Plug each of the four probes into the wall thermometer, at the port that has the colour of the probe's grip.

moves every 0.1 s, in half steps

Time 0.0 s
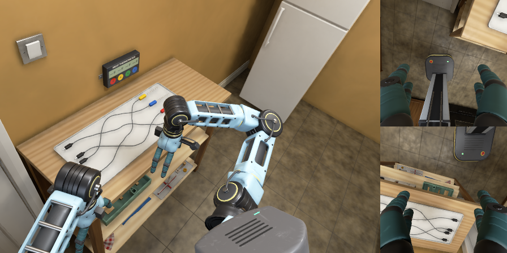C548 R516680371500600500465500406112t519434631i519566631m481566631r481434631e590642383 L469677310500600500535500594112t519566631i519434631m481434631r481566631e459640236

R501498496 L501498496
B499498503
B497492510
L502500499 B494483521
R506500501 B491474531
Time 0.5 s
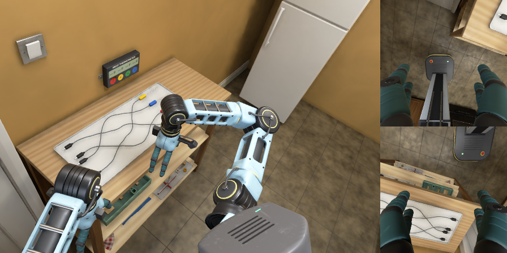C548 R514680372501600500469500405112t519434631i519566631m481566631r481434631e588642387 L470677309500600500531500595112t519566631i519434631m481434631r481566631e462640235

B488466540
B486459548
B485454556
B484449563
B482444568
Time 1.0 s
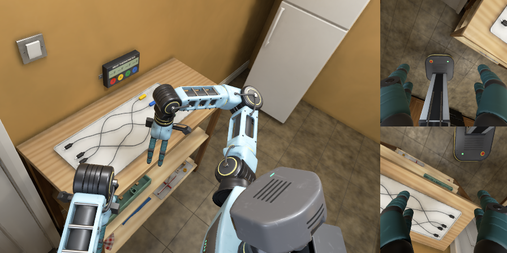C548 R508680382501600500489500401112t519434631i519566631m481566631r481434631e578641410 L477677311500600500511500599112t519566631i519434631m481434631r481566631e483640237

B481441571
B481439573
B481439573
B482440572
B482442570
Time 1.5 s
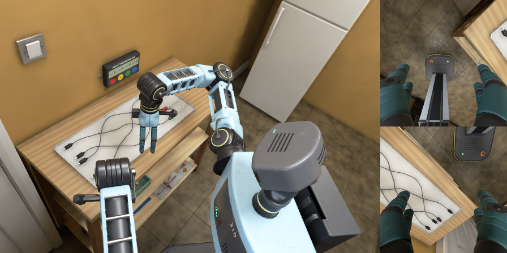C548 R496680393501600500517500401112t519434631i519566631m481566631r481434631e555642438 L485677316500600500483500599112t519566631i519434631m481434631r481566631e511640246

B483445566
B484450560
B485456554
B487462546
B490469538
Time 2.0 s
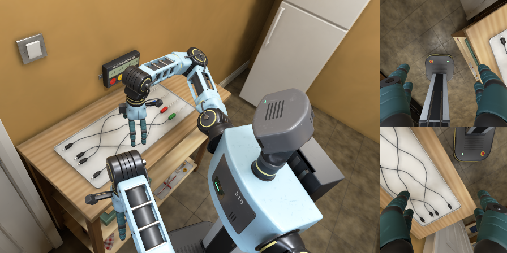C548 R485680398501600500537500407112t519434631i519566631m481566631r481434631e532642455 L490677321500600500463500593112t519566631i519434631m481434631r481566631e532640258

B492477528
B495486518
B498494507
hold
hold
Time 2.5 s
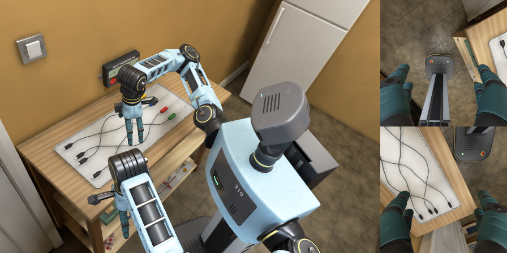C548 R482680398501600500541500409112t519434631i519566631m481566631r481434631e525642459 L491677321500600500459500591112t519566631i519434631m481434631r481566631e536640262

hold
hold
R484522488500492500500t500504500i500496500m500496500r500504500
R466544471500482498500t500512500i500488500m500488500r500512500
R447568456502470499500
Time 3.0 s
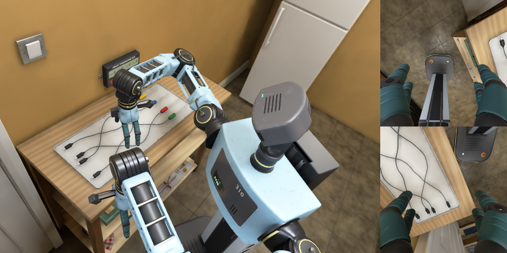C548 R478685396502600500547499412102t519442632i519559632m481559632r481441632e520646458 L491677322500600500459500591112t519566631i519434631m481434631r481566631e536640262

R436582450503464497500t500511500i500489500m500489500r500511500
R436592448503458497500t500511499i500490499m500490499r500510499e427600443
R442598451504456499500t500511500i500489500m500489500r500511500e445574446
R451602457504454501500t500511500i500489500m500489500r500511500e461564449
R457604463504456501500t500512500i500488500m500488500r500512500e471558456
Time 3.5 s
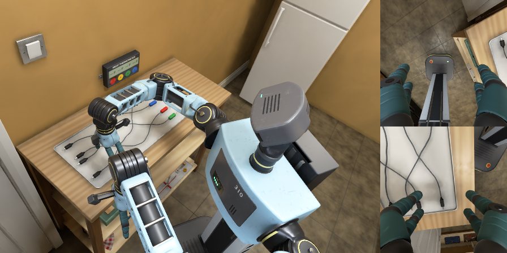C548 R465704386504600503571499429073t519456631i519545631m481545631r481455631e504668446 L491677321500600500459500591112t519566631i519434631m481434631r481566631e536640262

R466596471502468500500t500512500i500489500m500489500r500511500
R476578480502482500500t500512500i500489500m500489500r500511500
R488548489t500512500i500488500m500488500r500512500
Rt500511500i500488500m500488500r500512500
Rt500505500i500489500m500489500r500511500
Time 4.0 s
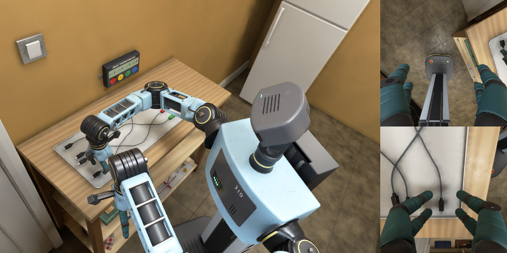C548 R460720382504600505580500441036t519476631i519528631m481528631r481472631e502675441 L491677322500600500459500591112t519566631i519434631m481434631r481566631e536640262

Rt500504500i500494500m500494500r500506500
R502498499t500503499i500496499m500496499r500504499
Rt500510497i500487496m500487496r500513496
Rt500501500i500498500m500498500r500502500
R503498497t500498501
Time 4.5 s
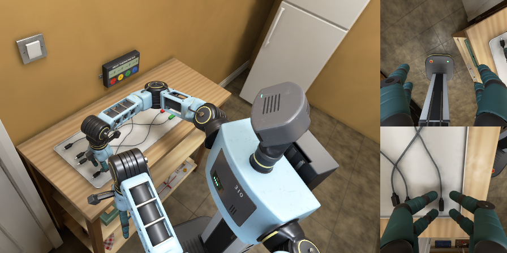C548 R460720382504600505580500440020t519482630i519518630m481518630r481482630e502675441 L491677321500600500459500591112t519566631i519434631m481434631r481566631e536640262

R505496497
hold
hold
Ri500501500m500501500r500499500
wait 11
R496518499
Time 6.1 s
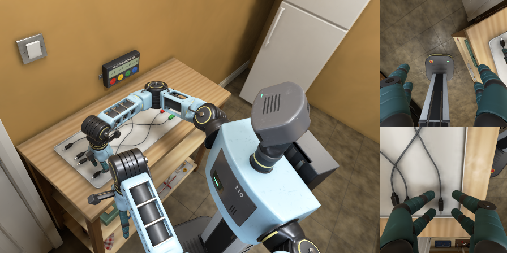C548 R460719382504600505580500440028t519478631i519522631m481522631r481478631e502675441 L491677321500600500459500591112t519566631i519434631m481434631r481566631e536640262

R492538500
R490550500
R494550501t500505500i500495500m500495500r500505500
R498536501
R502520500t500505500i500495500m500495500r500505500
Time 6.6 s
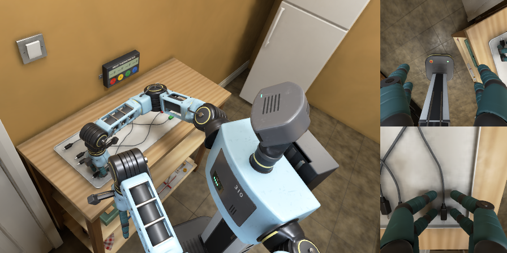C548 R458729382504600505580500440020t519482631i519518631m481518631r481482631e502678440 L491677322500600500459500591112t519566631i519434631m481434631r481566631e536640262

Rt500505500i500495500m500495500r500505500
R502502499t500505500i500495500m500495500r500505500
Rt500505500i500495500m500495500r500505500
Rt500506500i500495500m500495500r500505500
Rt500505500i500495500m500495500r500505500
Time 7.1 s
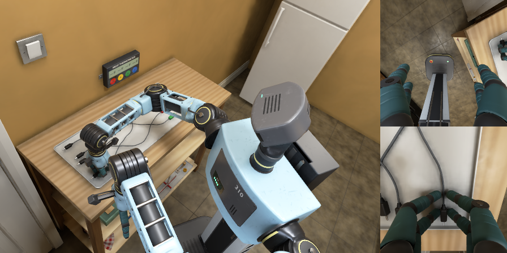C548 R458730382504600505580500440006t519490631i519512631m481513632r481487632e502678440 L491677321500600500459500591112t519566631i519434631m481434631r481566631e536640262

Rt500506500i500495500m500500499r500500499
Rt500506500i500495500m500500499r500500499
Rt500504500i500495500
Rt500508496i500487494m500485494r500515494
Rt500520487i500469479m500466481r500534481
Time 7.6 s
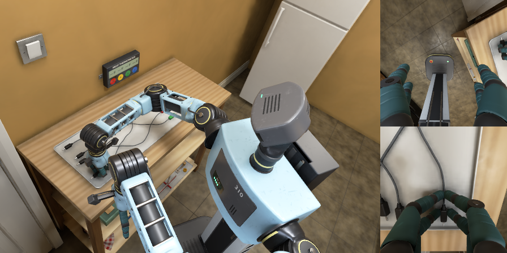C548 R458730382504600505580500440000t519494632i519508632m481513631r481487631e503678440 L491677322500600500459500591112t519566631i519434631m481434631r481566631e536640262

Rt500530476i500457460m500454463r500546463
Rt500531475i500456457m500453459r500547459
Rr500547458
hold
hold
R504472507
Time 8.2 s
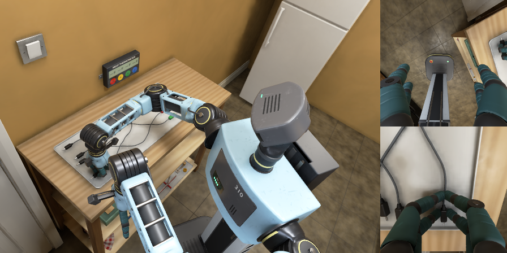C548 R458730382504600505580500440000t518497629i519506631m481511631r481489631e502678440 L491677321500600500459500591112t519566631i519434631m481434631r481566631e536640262

R506444516
R510418535500510500500
R514408555500520500500
R516418572500530500500
R517434582500538500500
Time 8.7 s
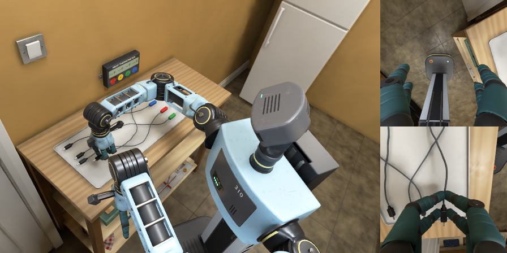C548 R460713393504600504572500430000t518497629i519506631m481511631r481489630e506669447 L491677322500600500459500591112t519566631i519434631m481434631r481566631e536640262

R518450587500542500500
R520456589500544500500
R519460591502544500500
R519462591502544500500
R519466593500544500500
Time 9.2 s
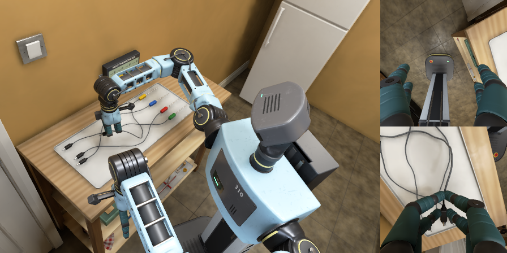C548 R463704413504600503544501410000t518497629i519506631m481511631r481489630e520646458 L491677321501600500459500591112t519566631i519434631m481434631r481566631e536640262

R519468593500544502500
R520472595500544502500
R520476595500544500500
R520482597500544500500
R520486597502544500500
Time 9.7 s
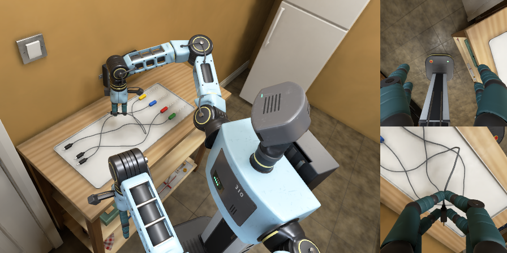C548 R467699435504600500510500401000t518497629i519506631m481511631r481489630e536630459 L491677321500600500459500591112t519566631i519434631m481434631r481566631e536640262

R520490597502544500500e541480500
R520492597502544500500
R520496597502544500500
R520498597502544500500
R522500596502544500500
